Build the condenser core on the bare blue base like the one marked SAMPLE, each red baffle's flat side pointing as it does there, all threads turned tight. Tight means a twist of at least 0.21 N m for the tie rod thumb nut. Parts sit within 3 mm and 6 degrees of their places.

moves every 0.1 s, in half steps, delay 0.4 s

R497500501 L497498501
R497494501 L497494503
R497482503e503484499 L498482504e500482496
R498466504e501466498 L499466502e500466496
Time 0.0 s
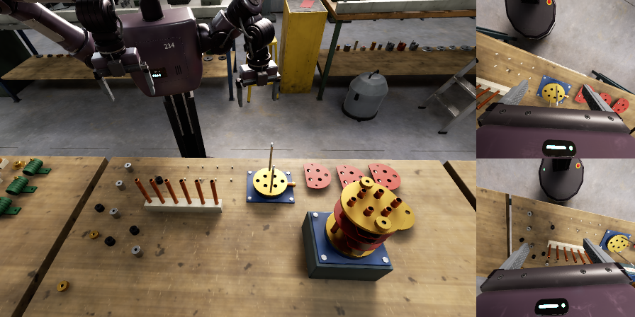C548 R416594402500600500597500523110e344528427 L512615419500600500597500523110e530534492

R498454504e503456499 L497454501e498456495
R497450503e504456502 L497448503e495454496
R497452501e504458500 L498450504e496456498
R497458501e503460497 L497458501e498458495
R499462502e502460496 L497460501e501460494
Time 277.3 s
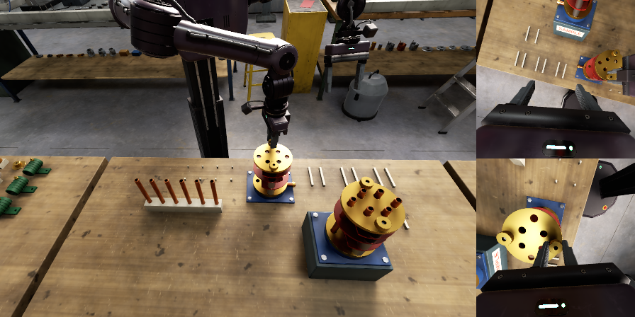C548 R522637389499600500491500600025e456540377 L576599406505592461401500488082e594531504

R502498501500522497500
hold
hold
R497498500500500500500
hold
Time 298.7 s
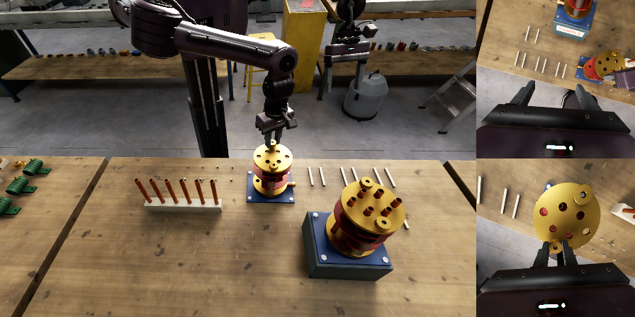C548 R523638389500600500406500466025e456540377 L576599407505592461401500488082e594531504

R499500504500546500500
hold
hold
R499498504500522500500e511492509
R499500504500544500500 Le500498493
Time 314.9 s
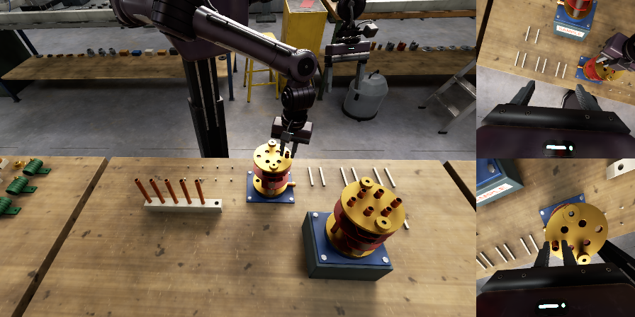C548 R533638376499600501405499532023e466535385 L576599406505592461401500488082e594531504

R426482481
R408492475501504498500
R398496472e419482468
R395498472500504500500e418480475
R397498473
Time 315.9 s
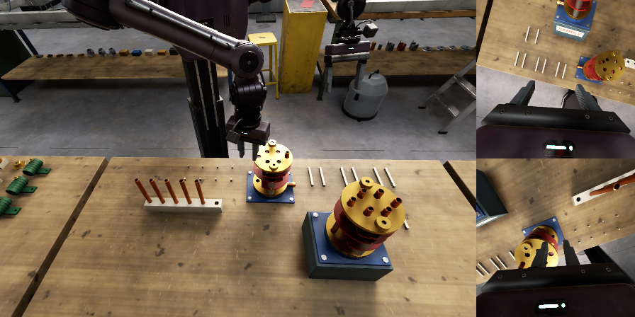C548 R499628366501600500406501535030e435523373 L576599406505592461401500488082e594531504

R406518475500504500500e421528505
R423520479e438532505
R444524487e459528504
R469520494499502502500
R488516499
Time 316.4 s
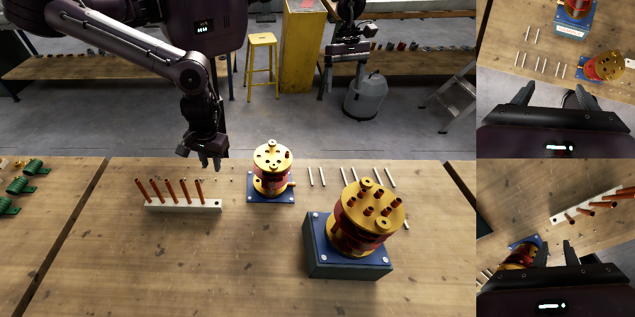C548 R472630359501600500408501538030e409525371 L576599406505592461401500488082e594532504

R499510502
R502506501
hold
hold
hold
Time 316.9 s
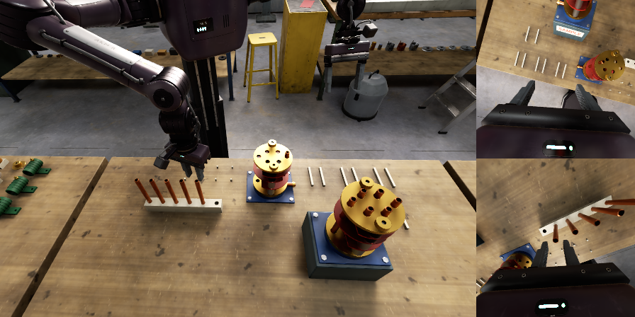C548 R461636356500600500408500540030e398530373 L576599406505592461401500488082e594531504

hold
hold
R500498503
hold
hold
R499500502
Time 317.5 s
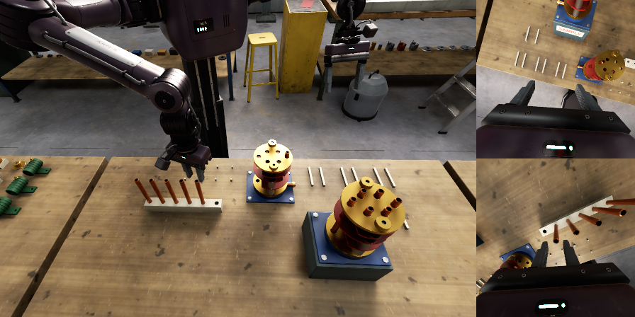C548 R462637356500600500408500540030e399531372 L576599406505592461401500488082e594531504

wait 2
R496508502500498500500
R496520502
R496528502e509522495
R497530500e506530495
R499526502e504528495
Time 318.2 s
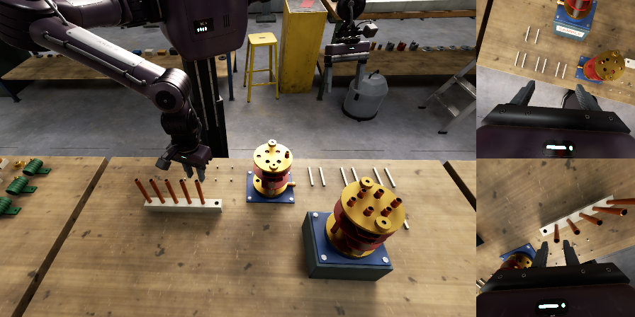C548 R462637356500600500408500540030e399531372 L576599406505592461401500488082e594531504

R497520500
hold
R498502503
hold
R499498502500500500470
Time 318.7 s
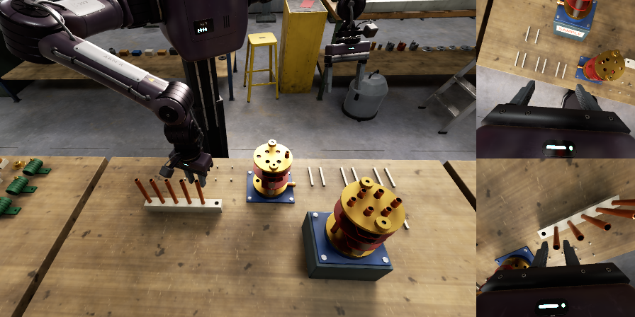C548 R462644355500600500408500539030e399536371 L576599406505592461401500488082e594532504

hold
hold
hold
R498500503
hold
hold
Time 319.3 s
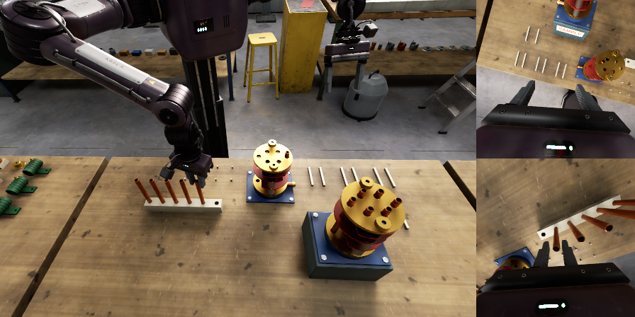C548 R462645356500600500408500539018e400537371 L576599406505592461401500488082e594532504

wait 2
R499488502
R499474502
R499452502
R500434503
R509422505
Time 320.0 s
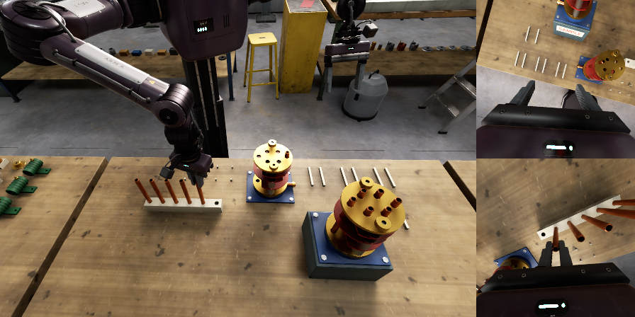C548 R462645356500600500408500539013e400537371 L576599406505592461401500488082e594532504

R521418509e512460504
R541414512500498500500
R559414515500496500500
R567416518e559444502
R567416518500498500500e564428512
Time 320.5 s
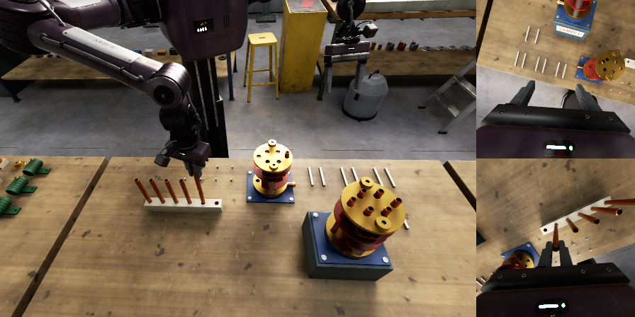C548 R463631356500600500408500539013e397532373 L576599406505592461401500488082e594532504

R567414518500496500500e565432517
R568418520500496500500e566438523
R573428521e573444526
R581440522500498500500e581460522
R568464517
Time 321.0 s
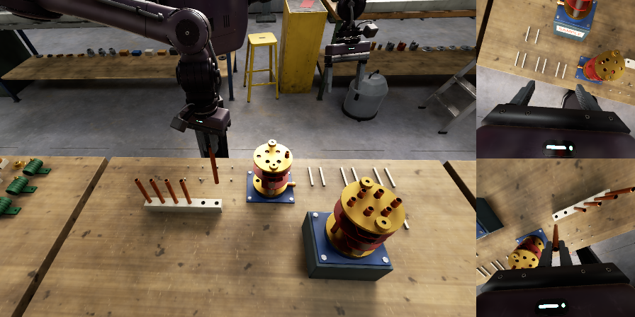C548 R478608359500600500407500537013e408517374 L576599406505592461401500488082e594531504

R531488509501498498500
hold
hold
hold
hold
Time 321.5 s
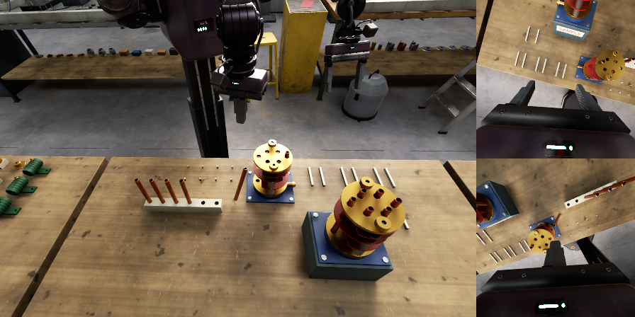C548 R499591365499600500406499535000e427504380 L576599407505592461401500488082e594531504

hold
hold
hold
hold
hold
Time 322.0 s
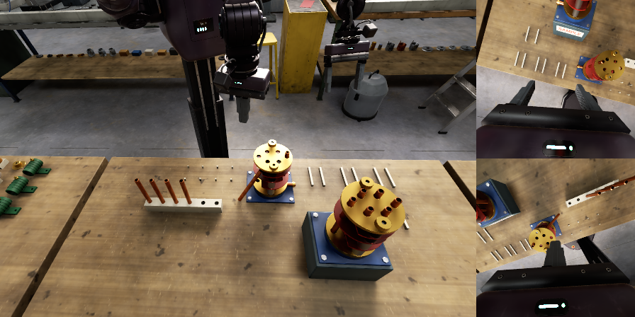C548 R499591365500600501406500534000e427504380 L576599406505592461401500488082e594531504

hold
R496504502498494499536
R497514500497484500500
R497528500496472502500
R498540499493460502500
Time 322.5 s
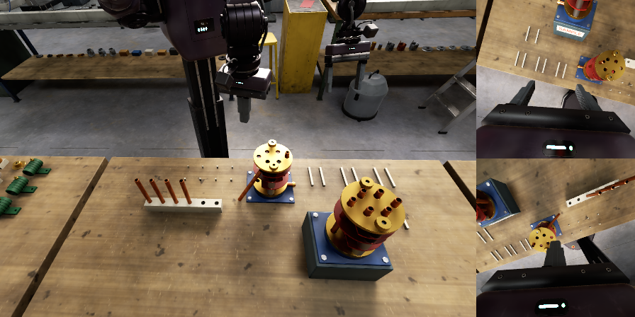C548 R500591365500600501406500534000e427504380 L576599406505592461401500488082e594531504

R498550499490452500500
R497556500490446500500
R497556500488444499500
R498556499490444497500e508510496
R498556499491444495500
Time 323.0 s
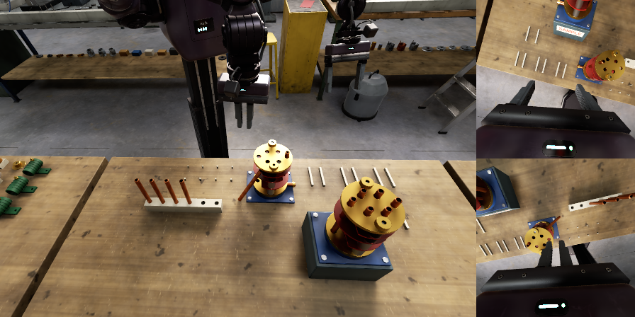C548 R500597364499600497401500514020e429505379 L576599406505592461401500488082e594531504

R501554498491444495500
R501554498491444495500
R503556500490444493500e490538480
R502556501492444491500e478554473
R500556503493444492500e475560473 L494498501
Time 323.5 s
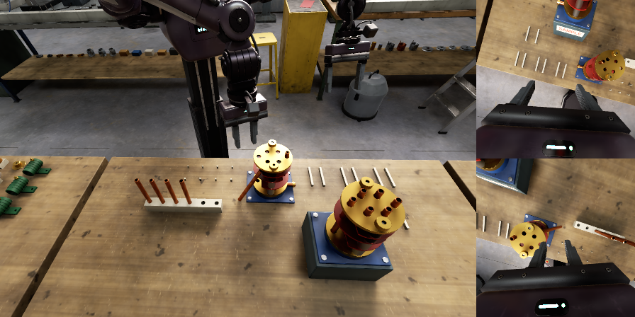C548 R500613364505599488407500462036e430509378 L576599406505592461401500488082e594532504

R500554503495444491500e468566476
R502554504496444489500e464574478
R502554504496444489500e463576482
R502554504496444489500e476562489
R502556504497444490500e478556493
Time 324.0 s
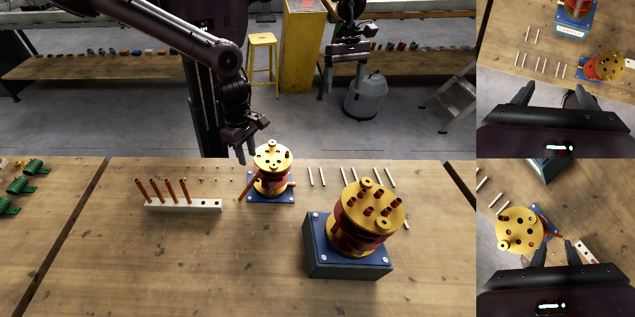C548 R501629364517598487440500420036e426519373 L576599406505592461401500488082e594531504

R501556506499444489500e488552496
R501554506500448490500e500540497
R499550504500456490500e510528497
R499538504499474494500e513524500
R498524503500490497500e506524499
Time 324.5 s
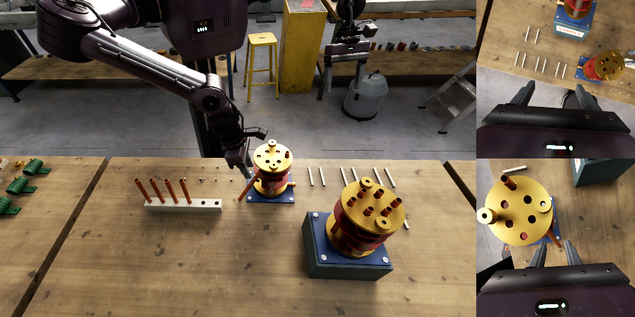C548 R503644364531595497489500401036e418537368 L576599406505592461401500488082e594532504

R499512502e500522500
R498506503e500518500
R497502500500500500500e499510502
hold
hold
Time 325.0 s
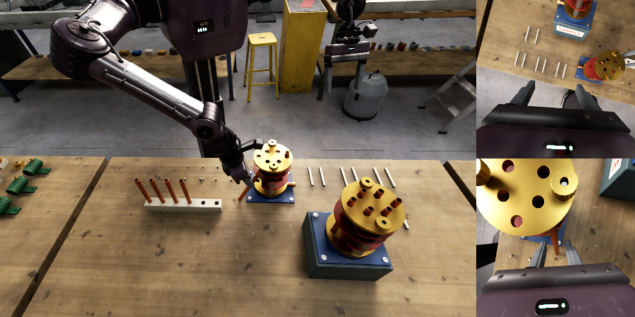C548 R503656365536593508521500402036e418545368 L576599406505592461401500488082e594532504

hold
R496504502
R496512502
R496524502
R496530502
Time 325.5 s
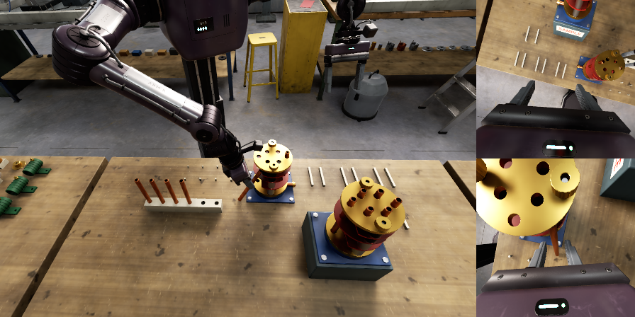C548 R503657365537593508521500402036e417548368 L576599406505592461401500488082e594531504

R496530502
R498524503
R496518502
R497512500
R497508500
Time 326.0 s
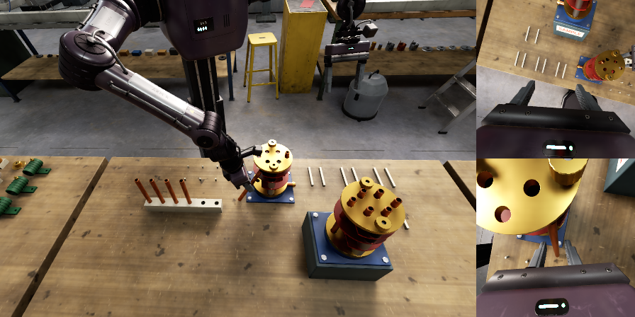C548 R503663365537593508521500402036e419550368 L576599406505592461401500488082e594531504

hold
R499498502
R499498502499500502464
hold
R497498500500500500500
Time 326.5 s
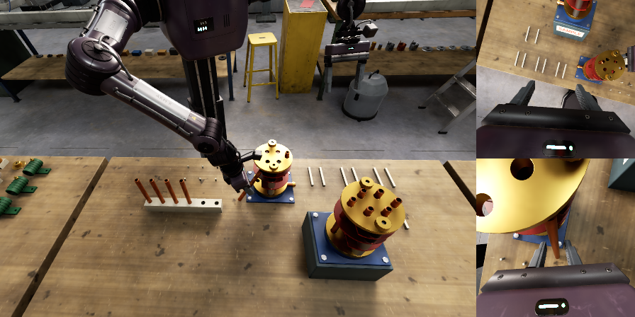C548 R503667365537593508521500402036e420554369 L576599406505592461401500488082e594531504

hold
hold
hold
hold
hold
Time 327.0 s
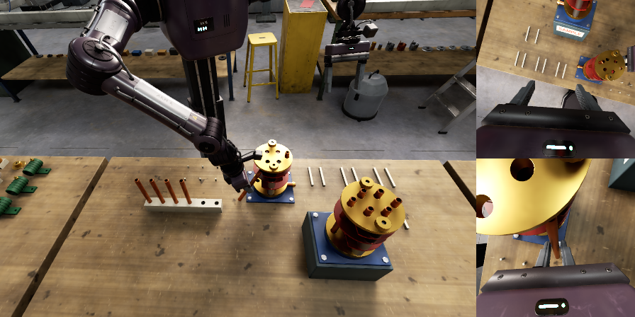C548 R503667365536593508521500402013e420554369 L576599406505592461401500488082e594531504

R488494499
R477488497
R469478494501510496500
R465472493500520493500
R472470491501534488500
R479470491501544486500
R482470491499550484500
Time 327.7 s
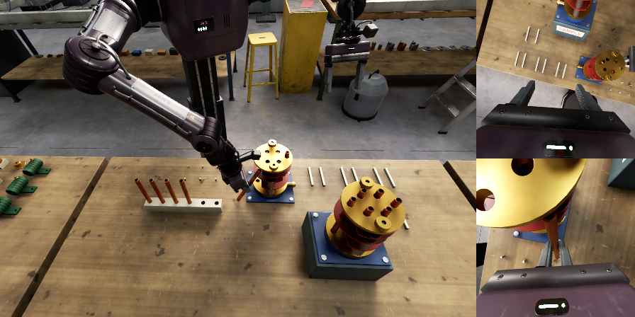C548 R501666365536593508521500402013e418553369 L576599406505592461401500488082e594531504

R485468491498554483500
R482470491495554484500e453506515
R479472489494552485500e465504513
R474476488492552484500
R473480486491554485500
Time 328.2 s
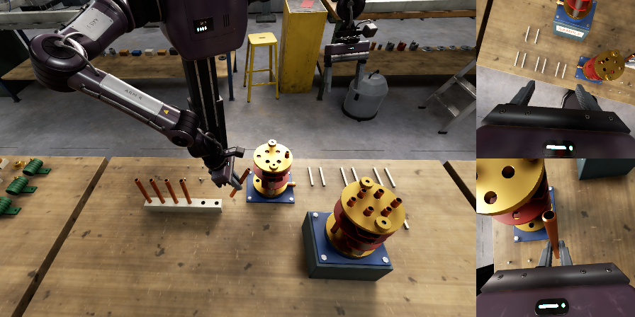C548 R494659362546588494487500401013e401552371 L576599406505592461401500488082e594531504

R469484488490554487500
R465486486487554487500
R463490486486554489500
R460492487486552492500
R461494488486550492500
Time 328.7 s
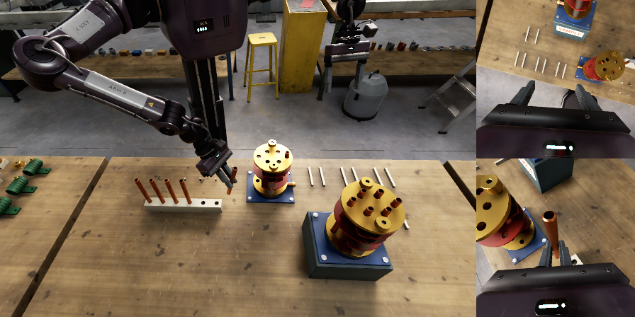C548 R488652359548580464440500420013e389554375 L576599406505592461401500488082e594531504

R465496490486546495500
R472504494490534497500
R481512495491522498500
R490512497496510499500
R496508499
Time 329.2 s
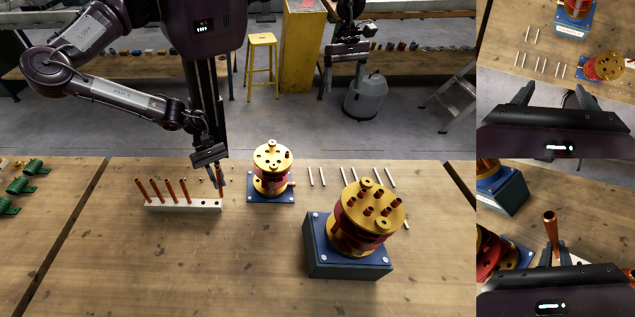C548 R478649355530570435409500459013e388561377 L576599406505592461401500488082e594531504

R498504503500500500500
R498502503
hold
R498500503
R498500503
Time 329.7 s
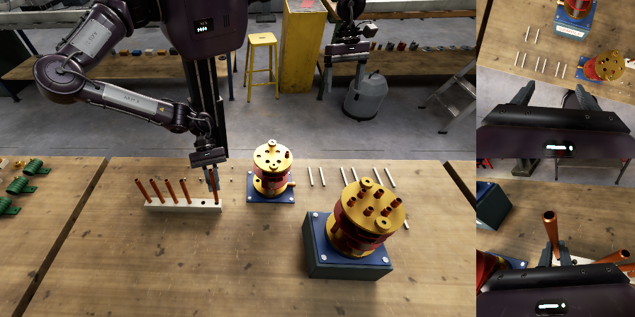C548 R474652353517565426403500477013e392564376 L576599406505592461401500488082e594531504

hold
hold
R496504502
R494508501
R494510501
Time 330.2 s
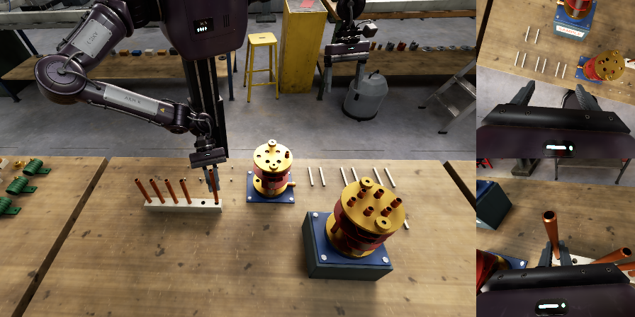C548 R474652353517565426403500477013e393564376 L576599406505592461401500488082e594531504

R496512502
R498512503
R499510502
R496510502
R496508502
hold
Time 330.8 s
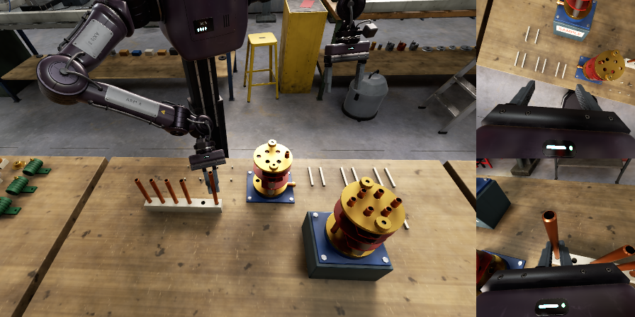C548 R474655353517565426403500477013e394564375 L576599406505592461401500488082e594531504

R499500502
hold
hold
R498508503
R498518503
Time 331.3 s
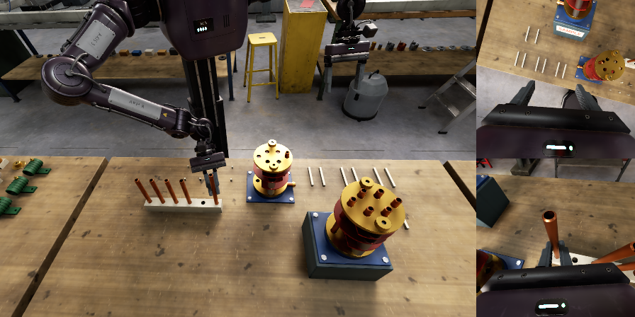C548 R474657353517565426403500477013e396565375 L576599406505592461401500488082e594531504

R499524502
R499526502
R498522503
R496516502500500500510
hold
hold
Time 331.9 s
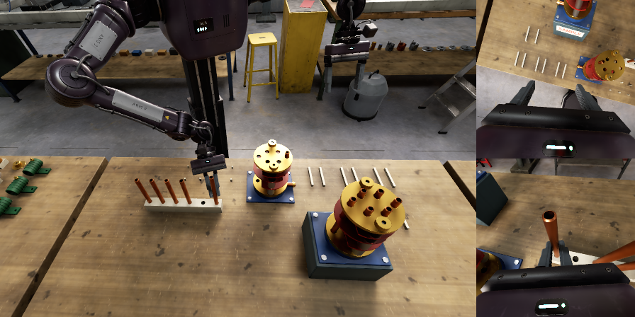C548 R474661353517565426403500477013e399566375 L576599406505592461401500488082e594531504

R499498502
hold
hold
R495492509
R493484520
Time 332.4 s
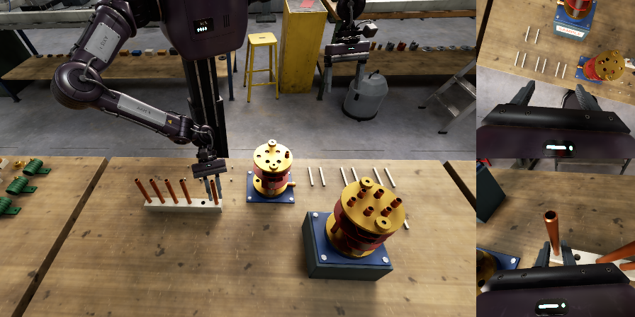C548 R474665353517565426403500477023e401567374 L576599406505592461401500488082e594531504

R489472534501498498500
R485462549503492500500
R481456548508474503500
R477458540514458505507e452424501
R477462533515452507500e412438526
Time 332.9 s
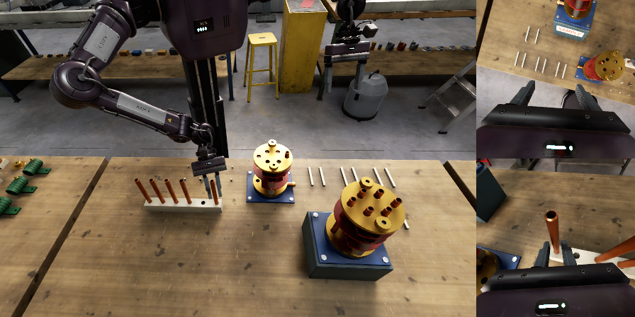C548 R473663355517565426403500477023e400567374 L576599406505592461401500488082e594531504

R476466527514450508500e391458547
R475468526513448510500e390470561
R476468527514448511500e394478572
R478466526513448513500e415488574
R476466524512450514500e436494564
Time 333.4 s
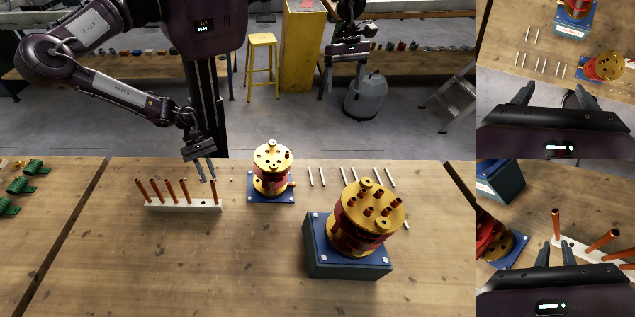C548 R469652366534572440413500451023e389551375 L576599406505592461401500488082e594531504

R476468524511450516500e456498547
R473468525508448516500e470498535
R471468521507448518500e485496519
R472470516504450518500
R476474512503450520500
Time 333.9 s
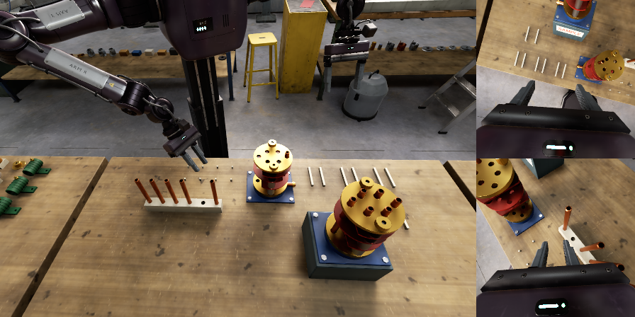C548 R463643373548582470446500416030e363546394 L576599406505592461401500488082e594531504

R478476506501448518500
R481480498499448517500
R483484492498450519500
R485488486495450519500
R489492479494450518500
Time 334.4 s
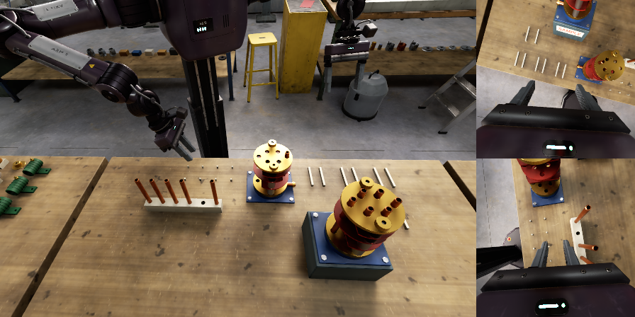C548 R455635378542591497492500400030e359545399 L576599406505592461401500488082e594531504

R491496473492450517500
R493498467491448515500
R495502461489448514500
R496504456487450513500e552476465
R497504455487450513500
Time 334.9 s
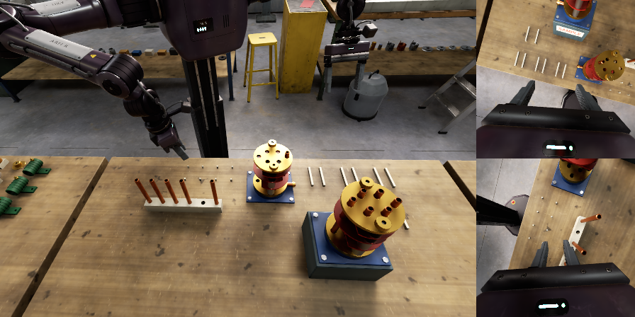C548 R451631375524597510540500409030e367541389 L576599406505592461401500488082e594531504

R499504456486452512500
R499508462487458507500
R498512470489466504500
R497514485495480504500
R496514495
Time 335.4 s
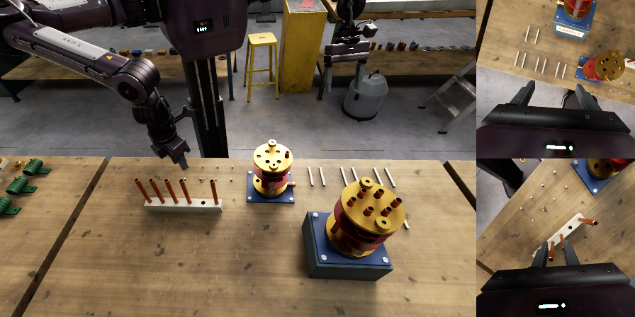C548 R450632363506600507579500438030e381535380 L576599406505592461401500488082e594531504

R498510499
R499506502498500499500
hold
hold
hold
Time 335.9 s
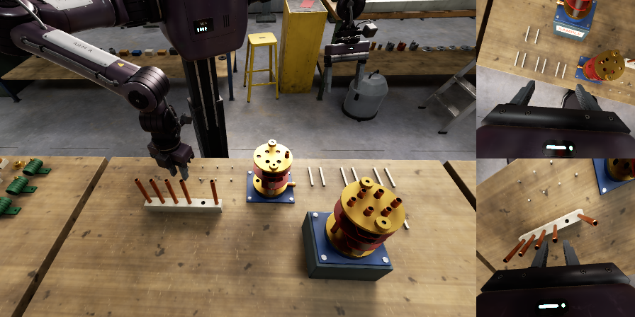C548 R450635356500600501592501461030e386535377 L576599406505592461401500488082e594531504

R499510502
R499520502
R498528503499500502500
R499530502
R498528503
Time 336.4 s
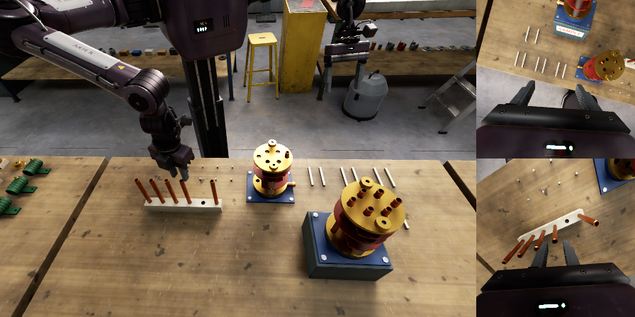C548 R450636356500600500592500461030e386535377 L576599406505592461401500488082e594531504

R498520503
R498510503
R499502502
hold
R499498502500500500470
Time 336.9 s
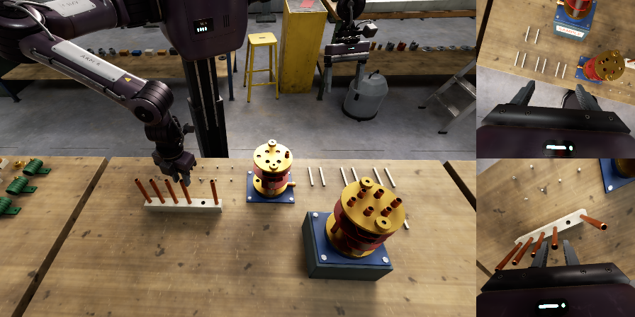C548 R450644356499600500592500461030e388538375 L576599406505592461401500488082e594531504

hold
hold
hold
hold
hold
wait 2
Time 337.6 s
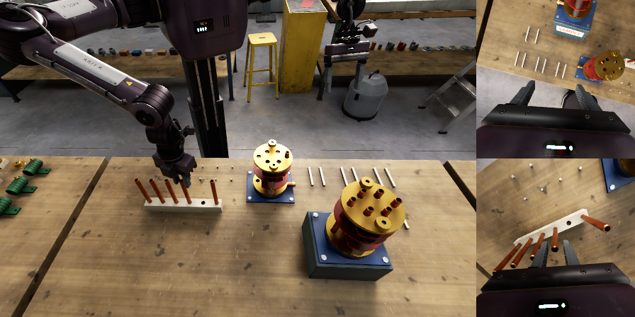C548 R450645356499600500592501461025e388538375 L576599406505592461401500488082e594531504

R499488502
R499472502
R499450502
R501432506
R512420514e498466506
R526418525e509462502
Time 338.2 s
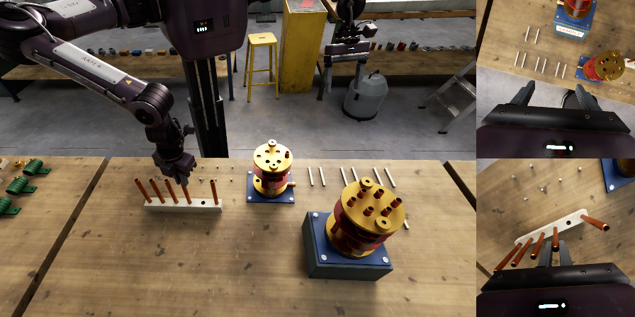C548 R450644356499600500592500461013e388538375 L576599406505592461401500488082e594531504

R545420540500498500500e528452496
R558422552e543446493
R562424558500496500500e551440496
R562424558e556434503
R561424555e558426510
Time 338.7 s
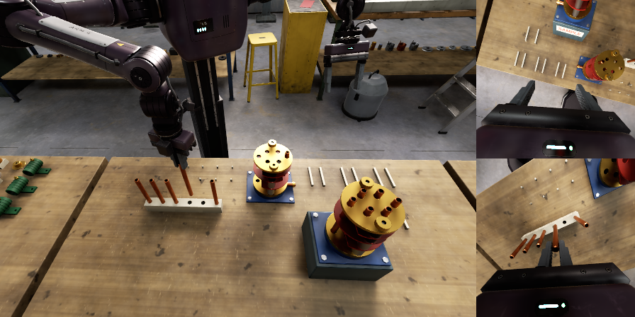C548 R454624360500600500592500461013e386531377 L576599406505592461401500488082e594532504

R564426554501498498500e561436512
R572430548500496500500e569440515
R580438537500496500500e579444518
R593450521501496498500e589458516
R601464507501496498500
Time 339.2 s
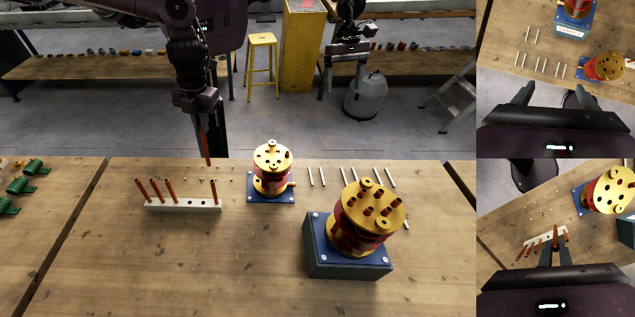C548 R471603375499600499593500463013e399513378 L576599406505592461401500488082e594531504

R606478491
R604492477498498499500
R602500470498496499500
R598506467
R583514471498498499500
